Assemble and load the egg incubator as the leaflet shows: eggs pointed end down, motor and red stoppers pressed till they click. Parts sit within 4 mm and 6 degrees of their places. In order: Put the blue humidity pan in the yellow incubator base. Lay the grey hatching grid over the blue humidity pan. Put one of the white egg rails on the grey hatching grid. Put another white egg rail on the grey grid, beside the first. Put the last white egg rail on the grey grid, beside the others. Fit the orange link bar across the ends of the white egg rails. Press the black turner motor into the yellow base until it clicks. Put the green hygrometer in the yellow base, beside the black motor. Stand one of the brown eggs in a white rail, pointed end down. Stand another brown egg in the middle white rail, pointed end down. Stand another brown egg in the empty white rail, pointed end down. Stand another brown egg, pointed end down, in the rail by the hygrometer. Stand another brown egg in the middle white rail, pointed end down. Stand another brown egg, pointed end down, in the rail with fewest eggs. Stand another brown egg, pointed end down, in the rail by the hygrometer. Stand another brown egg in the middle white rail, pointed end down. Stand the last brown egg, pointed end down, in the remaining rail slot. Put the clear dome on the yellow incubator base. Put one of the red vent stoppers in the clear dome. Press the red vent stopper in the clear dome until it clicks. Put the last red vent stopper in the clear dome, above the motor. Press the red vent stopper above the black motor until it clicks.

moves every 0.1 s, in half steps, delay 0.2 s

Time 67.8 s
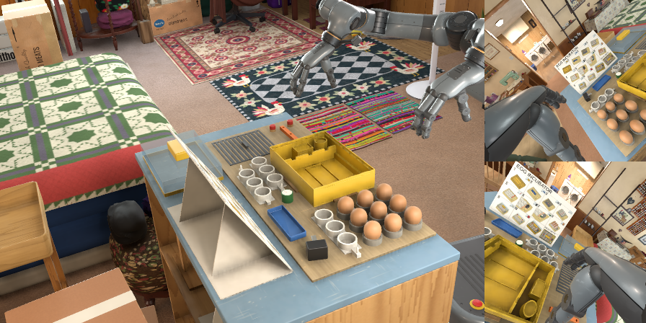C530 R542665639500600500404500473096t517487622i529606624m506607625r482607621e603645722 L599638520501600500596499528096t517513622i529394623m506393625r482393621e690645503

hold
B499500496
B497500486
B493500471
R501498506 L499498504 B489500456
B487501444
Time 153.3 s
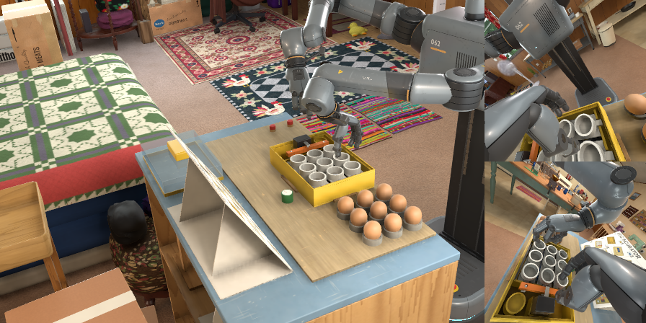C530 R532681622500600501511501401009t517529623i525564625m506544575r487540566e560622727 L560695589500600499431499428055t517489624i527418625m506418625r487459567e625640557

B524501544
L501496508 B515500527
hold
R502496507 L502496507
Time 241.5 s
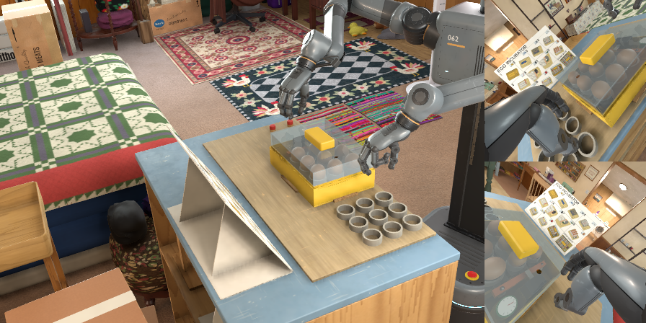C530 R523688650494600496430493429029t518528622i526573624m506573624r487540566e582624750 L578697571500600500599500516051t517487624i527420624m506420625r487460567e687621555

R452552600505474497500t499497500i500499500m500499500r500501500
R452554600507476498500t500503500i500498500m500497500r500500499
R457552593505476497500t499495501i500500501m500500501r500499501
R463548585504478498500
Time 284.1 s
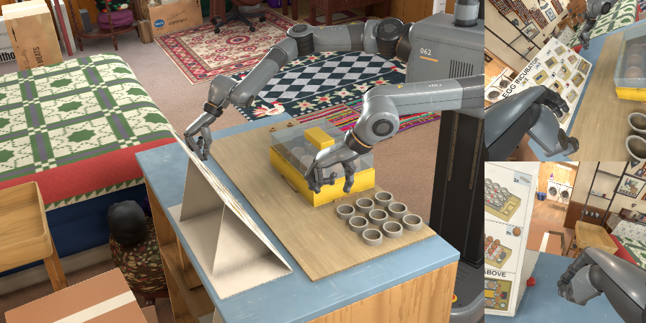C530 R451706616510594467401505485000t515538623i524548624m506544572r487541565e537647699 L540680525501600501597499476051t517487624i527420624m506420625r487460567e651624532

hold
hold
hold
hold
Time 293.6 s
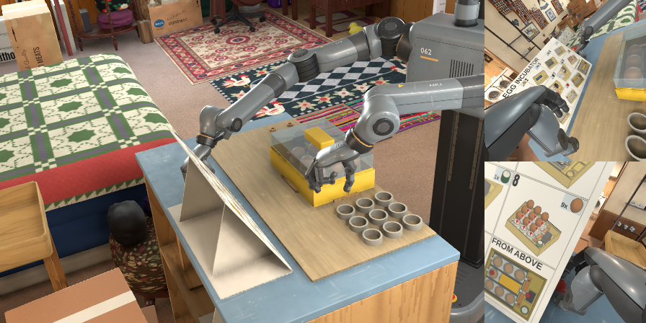C530 R452723596518595475412504453018t517523623i526569625m506544576r487540567e536659672 L540679526501600501597499476051t517487624i527420624m506420625r487460567e651624532

Rt500504500i500496500
Rt500504500
Rt500504500i500496500
Rt500504500i500495500
R503506500
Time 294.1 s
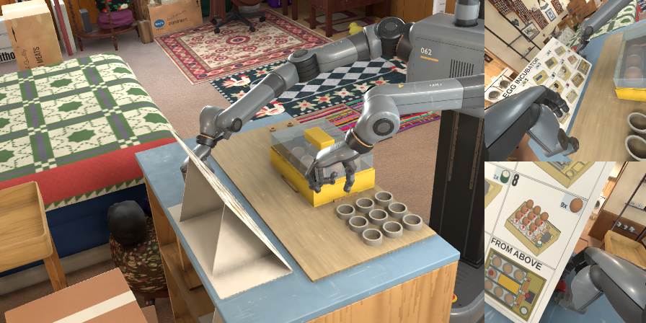C530 R451723596518595475412504453013t517526623i525567625m506544575r487540567e536659672 L540679526501600501597499476051t517487624i527420624m506420625r487460567e651624532

Rt500503500i500495500
Rt500503500i500494500
Rt500499500i500498499
Rt500503499i499495498m500500499r500500499
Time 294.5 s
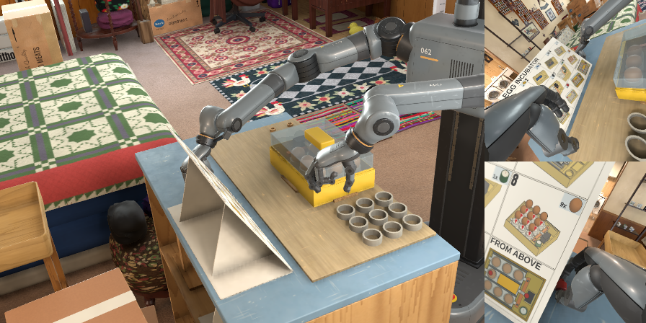C530 R451723596517595475412504453008t517529623i525564625m506544575r487540567e536659672 L540679526501600501597499476051t517487624i527420624m506420625r487460567e651624532

Rt500506498i499493497m500500497r500500497
hold
Rt501506499m500500497r500500497
Rt501505499m500500497r500500497
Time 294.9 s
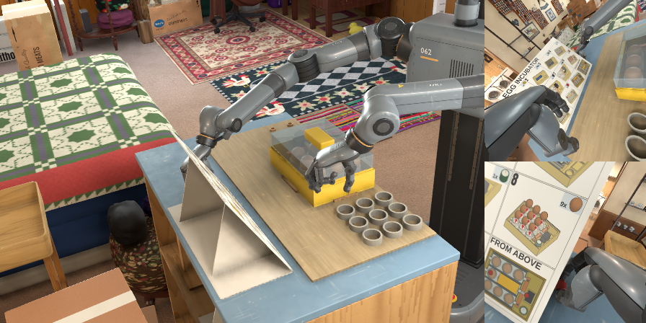C530 R451723596518595475412504453007t517529623i525562624m506544573r487540565e536659672 L540679526501600501597499476051t517487624i527420624m506420625r487460567e651624532

Rm500500497r500500497
Rm500500497r500500497
hold
Rm500500497r500501497
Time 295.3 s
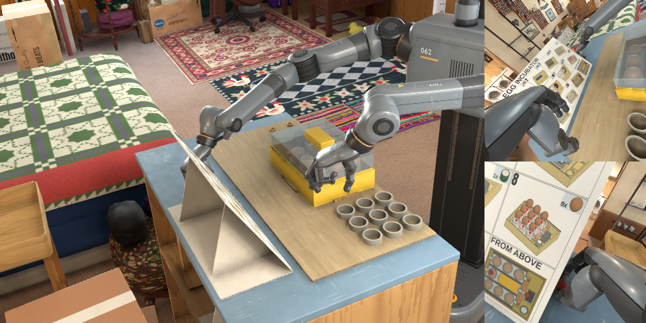C530 R451723596518595475412504453007t517530623i525562624m506544569r487540561e536659672 L540679526501600501597499476051t517487624i527420624m506420625r487460567e651624532

hold
R503504500
R500494503
R501484508
R501474521
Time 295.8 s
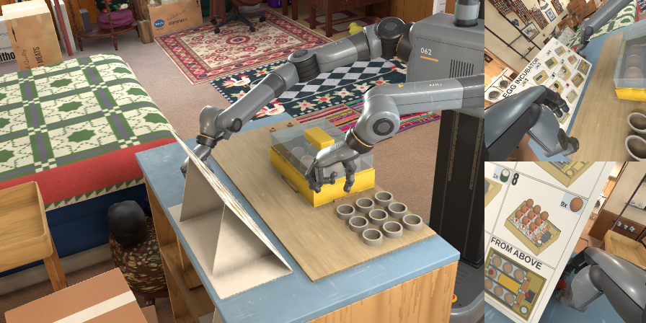C530 R451723597518595476412504453007t517530623i525562624m506544566r487541559e536659672 L540679526501600501597499476051t517487624i527420624m506420625r487460567e651624532

R504472537
R509474550e496476563
R514476557500500500500
R520480562503498502500
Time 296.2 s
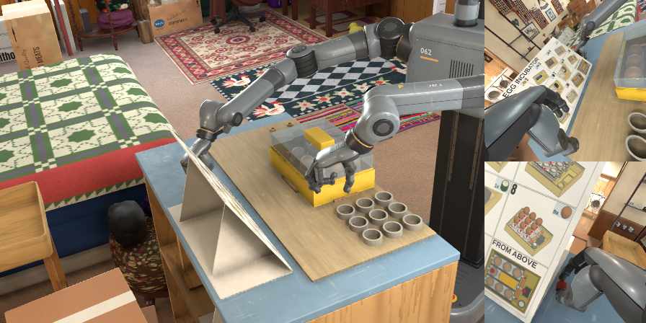C530 R452718602518595476412504453007t517530623i525562624m506544566r487541559e535655683 L540679525501600501597499476051t517487624i527420624m506420625r487460567e651624532

R530486565506494505500
R543492565508492509500
R550496565510492510500
R555500566511490512500
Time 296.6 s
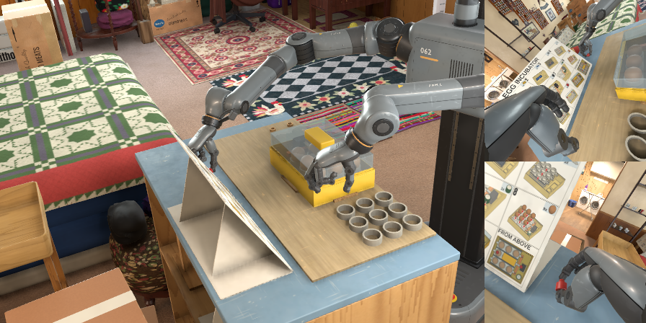C530 R457715616515597479413503451007t517530623i525562624m506544566r487541559e538649700 L540679526501600501597499476051t517487624i527420624m506420625r487460567e651624532

R554500563513490510500
R554502563513490510500
R553500562510492510500
R553500565510492510500
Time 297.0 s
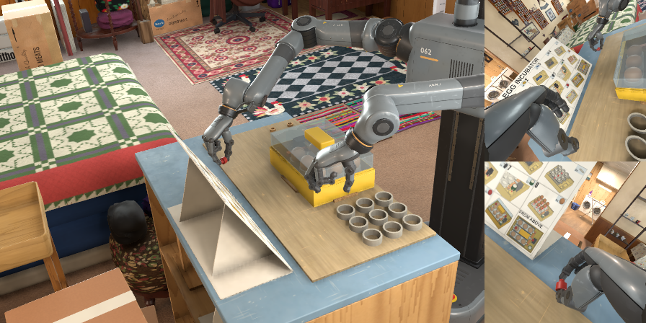C530 R469715630507599488416500445007t517530623i525562624m506544566r487541559e544641716 L540679526501600501597499476051t517487624i527420624m506420625r487460567e651624532

R552500564510490510500
R546504554509492507500
R536508544508494506500
R527514537
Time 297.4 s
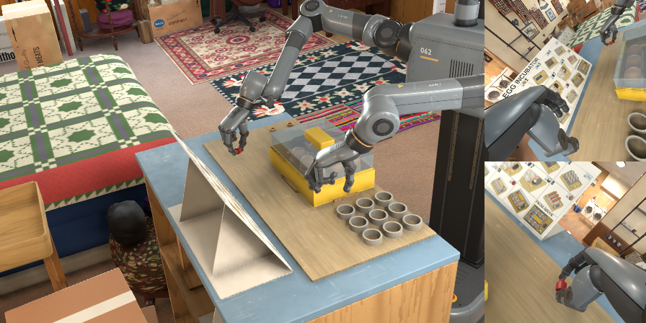C530 R480714644499600496420497440007t517530623i525562624m506544566r487541559e553630726 L540679526501600501597499476051t517487624i527420624m506420625r487460567e651624532

R522516533
R520516526
R514512518
R507506511
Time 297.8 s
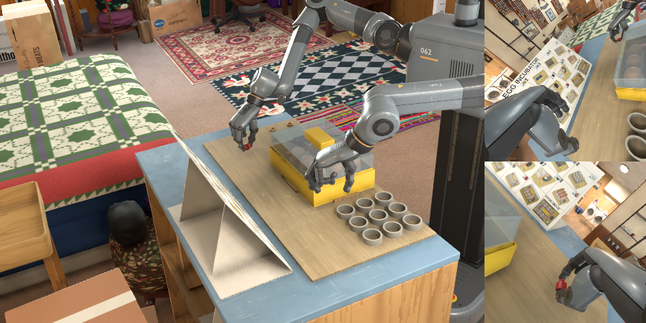C530 R485717652497600498422497438007t517530623i525562624m506544566r487541559e557625728 L540679526501600501597499476051t517487624i527420624m506420625r487460567e651624532

hold
hold
hold
R500506500
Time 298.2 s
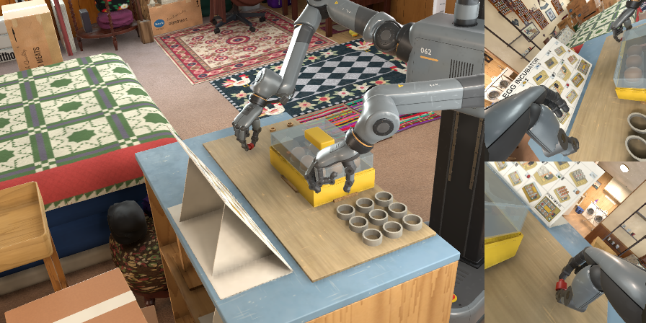C530 R487718654497600498422497438007t517530623i525562624m506544566r487541559e557624728 L540679526501600501597499476051t517487624i527420624m506420625r487460567e651624532

R500512500
R500514500
R500512500
hold
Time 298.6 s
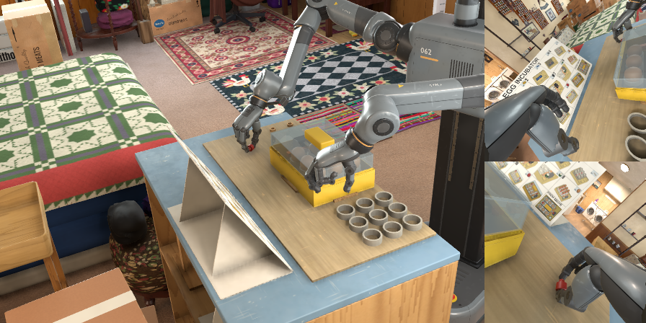C530 R487720654497600498422497438007t517530623i525562624m506544566r487541559e557626728 L540679526501600501597499476051t517487624i527420624m506420625r487460567e651624532

hold
hold
R500500500
hold
Rt502506499i499495499m500501499r500501499
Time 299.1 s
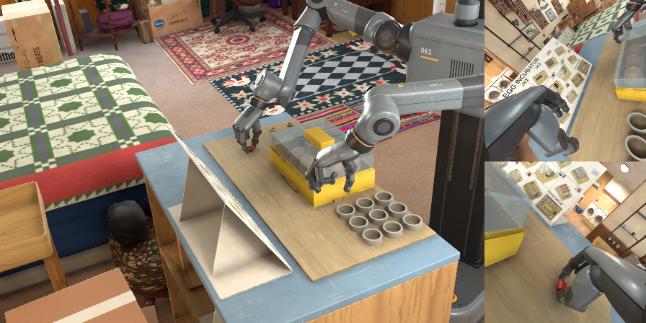C530 R487721654497600498422497438007t516530623i525562624m506544566r487541559e557626728 L540679526501600501597499476051t517487624i527420624m506420625r487460567e651624532

hold
Rt502505499i500496499
R499504502t501502499i500498499m500499500
R499508502t500499500i500500499m500499501r500499501
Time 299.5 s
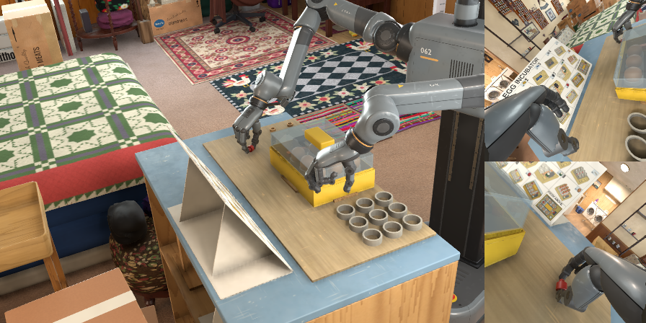C530 R487720654497600498422497438007t517530623i525562625m506545565r487542558e557626728 L540679526501600501597499476051t517487624i527420624m506420625r487460567e651624532

Rt499498500i500501500
Rt499498500i500502500
Rt499496500i500502500
Rt499494501i500505500
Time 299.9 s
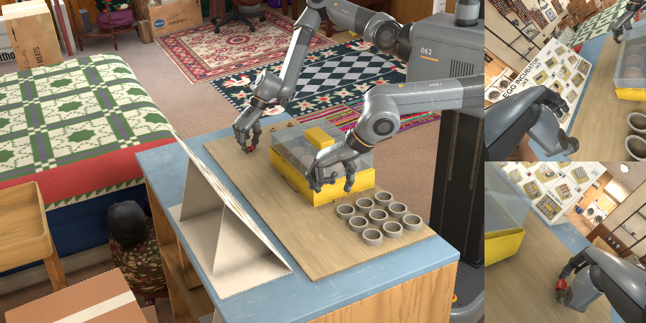C530 R487721654497600498422497438008t517529623i525564624m506544566r487541558e557626728 L540679526501600501597499476051t517487624i527420624m506420625r487460567e651624532

Rt500492501m500500504r500499504
Rt500491501i500504500m500500506r500499506
Rt500490501m500500506
Rt500489502m500500505r500500504
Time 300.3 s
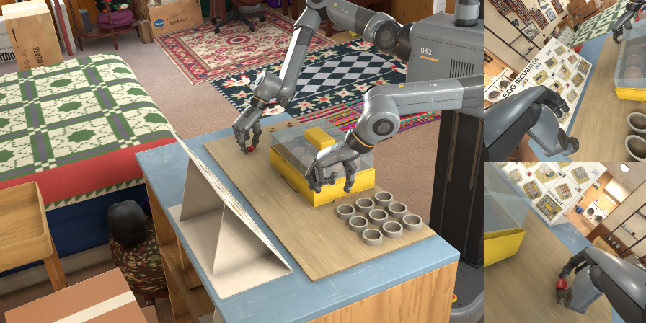C530 R487721653497600498422497438011t517528622i525568625m506544568r487541560e557626728 L540679525501600501597499476051t517487624i527420624m506420625r487460567e651624532

Rt500488502r500500503
Rt500488502m500500502
Rt500488502
Rt500488502m500500501
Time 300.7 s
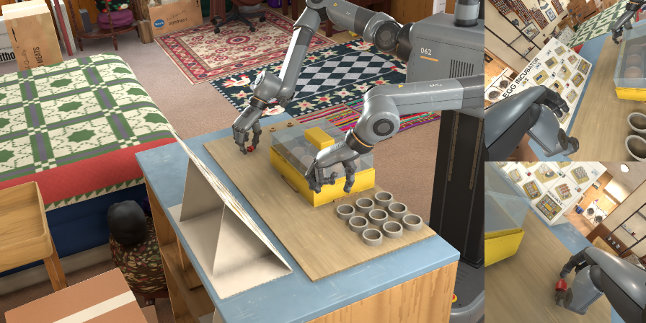C530 R486721653497600498422497438015t517525623i526570624m506544574r487540566e556626728 L540679525501600501597499476051t517487624i527420624m506420625r487460567e651624532

R503496502
R503480502t499489501
R500458500t499494500
R500446500t500505499
R500450500t500508499
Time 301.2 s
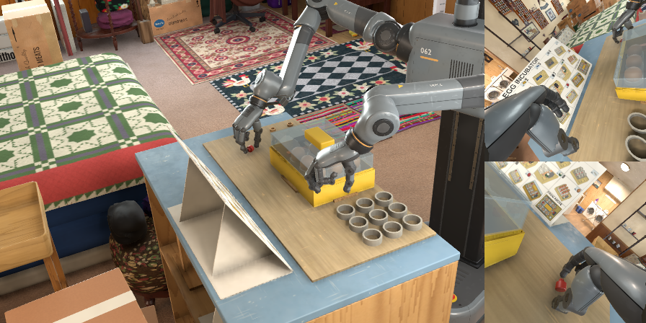C530 R487718654497600498421497438026t517514625i526570624m506544575r487540567e558623729 L540679526501600501597499476051t517487624i527420624m506420625r487460567e651624532

R501460498t500508499
R501478498
R500492500
hold
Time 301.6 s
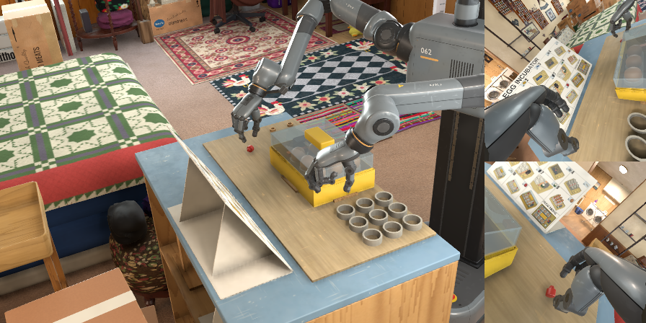C530 R487708654497600498421497438019t517521624i526570624m506544575r487540567e561618729 L540679526501600501597499476051t517487624i527420624m506420625r487460567e651624532

hold
hold
R496500499500496503500
R490498497498488509500
R482498494496476515500
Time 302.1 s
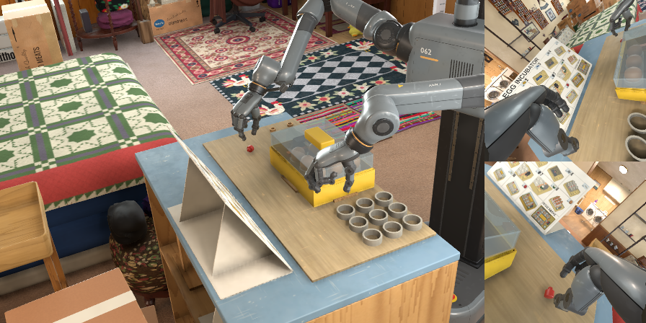C530 R487708654497600498422497438018t517522623i526570624m506544575r487540567e561619729 L540679526501600501597499476051t517487624i527420624m506420625r487460567e651624532

R475498490495466522500
R470498489495458529500
R472498490494450533500
R476498491495442539500
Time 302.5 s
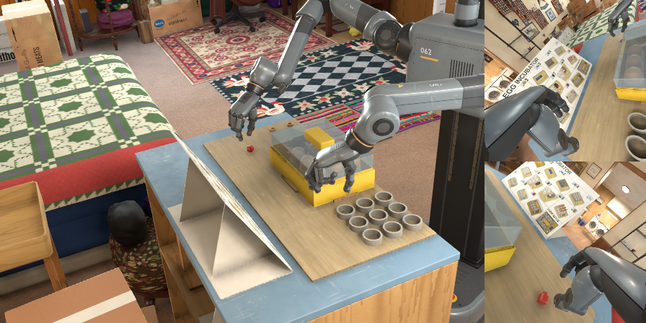C530 R482707652485599494437486424018t517522623i526570624m506544575r487540567e560621729 L540679526501600501597499476051t517487624i527420624m506420625r487460567e651624532

R482498496496438543500
R491500498496436547500
R503506502494434546500
R515508507494434546500
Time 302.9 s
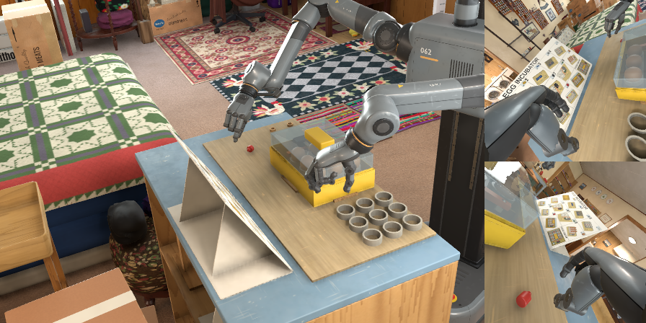C530 R477707650462590480482471406018t517522623i526570624m506544575r487540567e558625729 L540679526501600501597499476051t517487624i527420624m506420625r487460567e651624532

R524510511494436543500
R532512515493442538500
R535512517494448531500
R535512517493454525500
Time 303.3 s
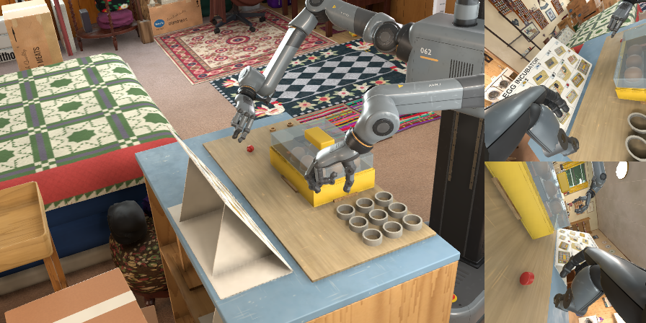C530 R480708650450573454538471412018t517522623i526570624m506544575r487540567e556629729 L540679526501600501597499476051t517487624i527420624m506420625r487460567e651624532

R530510516494464518500
R523506513496476512500e495504496
R514502508497486508500
hold
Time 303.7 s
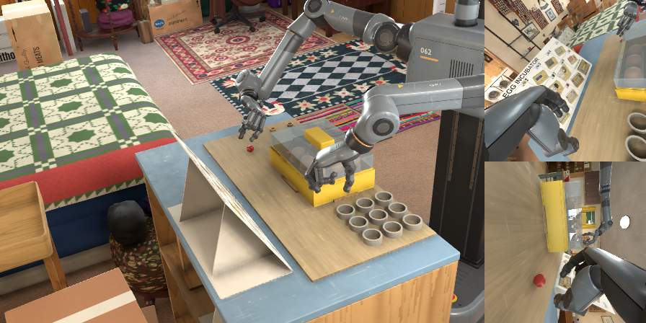C530 R487710654455562436567477430018t517522623i526570624m506544575r487540567e555632728 L540679526501600501597499476051t517487624i527420624m506420625r487460567e651624532

hold
hold
R500516497500498500500t500501500
R500532497501498498500t500502500i500499500m500500499
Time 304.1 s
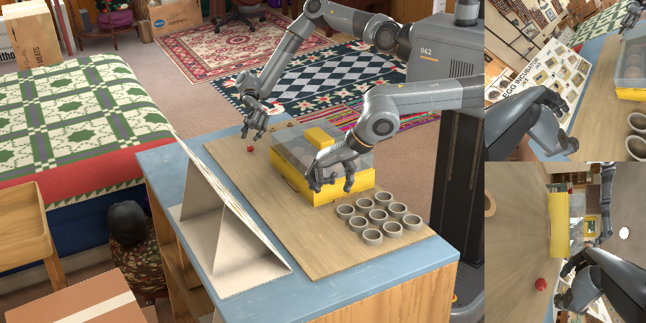C530 R488710654457561433571477433018t517522623i526570624m506544575r487540567e555632728 L540679526501600501597499476051t517487624i527420624m506420625r487460567e651624532

R498538499t501505499i500496499m500500497r500500497
R500534500t500501500i500500501m500501500r500500501
R501530498t501504499i500497499m500500499r500500499
R501524498t500500501i500501500m500500502r500500501
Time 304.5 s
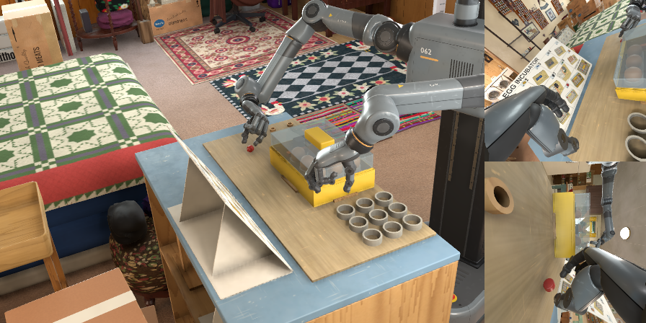C530 R488716654458561433571477434014t517525623i525568624m506544573r487540565e553638727 L540679526501600501597499476051t517487624i527420624m506420625r487460567e651624532

R500514500t500499500i500501500
Rr500500501
Rt500497501
R500500500500498500500t500501501i500499501
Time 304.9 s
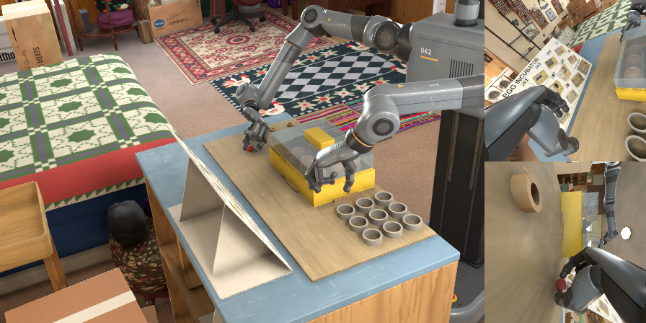C530 R488720654458561433571477434014t517526623i526569624m506544575r487540566e552640727 L540679526501600501597499476051t517487624i527420624m506420625r487460567e651624532

Rt500503500i500496500
R500502500500500500500t500505500
Rt500505500i499494500
hold
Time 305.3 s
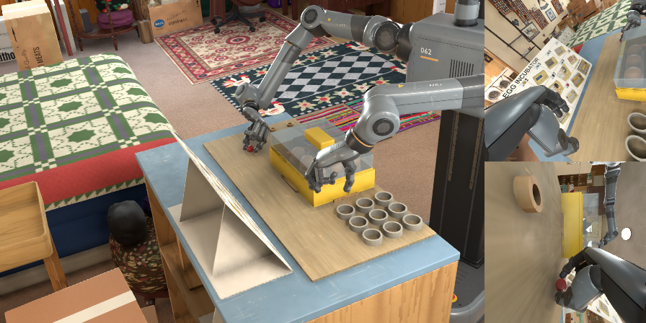C530 R488721654458561433572477434011t516528623i525566625m506544575r487540567e552640727 L540679526501600501597499476051t517487624i527420624m506420625r487460567e651624532

Rt501502500i500495500
Rt501503499i500497499m500500499r500500499
Rt501506498i499495498m500500497r500500497
hold
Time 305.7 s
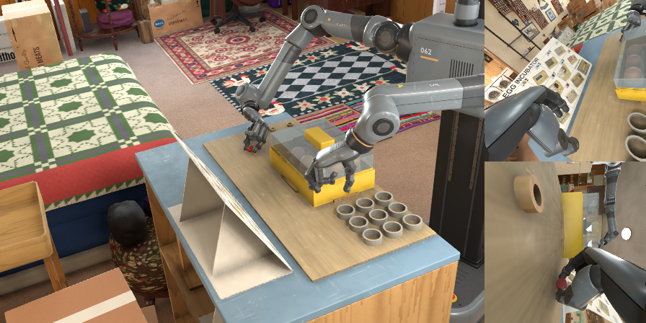C530 R489721654458561433572477434008t516530624i525563625m506544575r487540567e552640727 L540679526501600501597499476051t517487624i527420624m506420625r487460567e651624532

Rt501508498i499493498m500500497r500500497
Rt501507499m500500497r500500497
Rm500500497r500500497
Rt502506499i500494498m500500497r500500497
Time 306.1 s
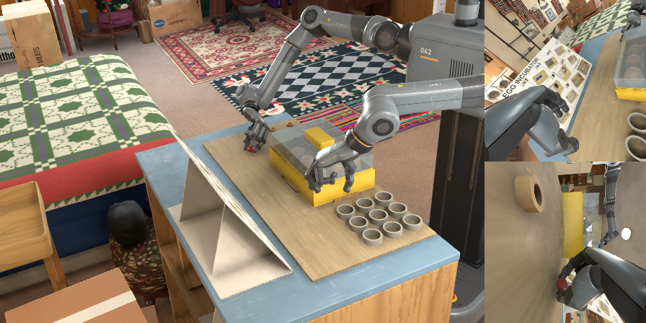C530 R488721654458561433572477434006t516531623i525563625m506544571r487540563e552640727 L540679526501600501597499476051t517487624i527420624m506420625r487460567e651624532

Rt502505499i500495499m500500497r500501498
Rm500500499
Rt501505499r500501500
hold
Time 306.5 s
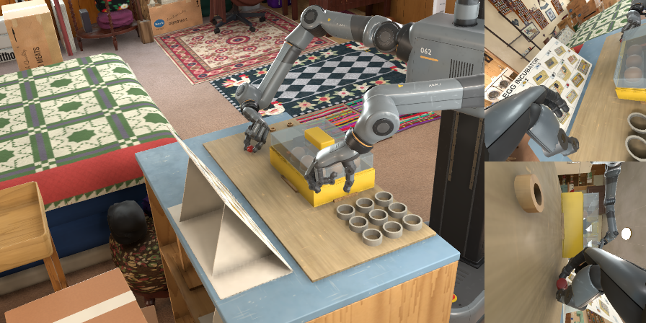C530 R488721654458561433572477434007t516531624i525564625m506544568r487541560e552640727 L540679526501600501597499476051t517487624i527420624m506420625r487460567e651624532

R500498500
R500494500
R500488500
hold
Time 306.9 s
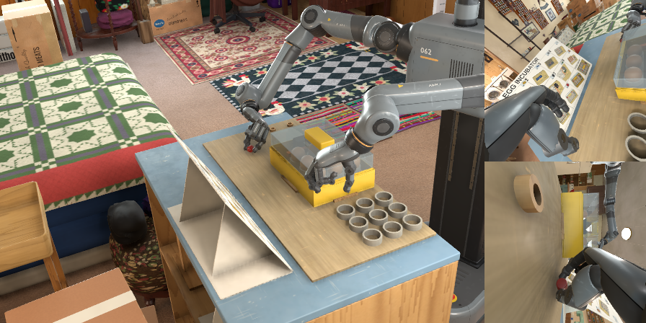C530 R488720654458561433572477434007t516531624i525563625m506544568r487541560e552640727 L540679526501600501597499476051t517487624i527420624m506420625r487460567e651624532

hold
hold
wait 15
R504488498506506489500
R507476495512510479500
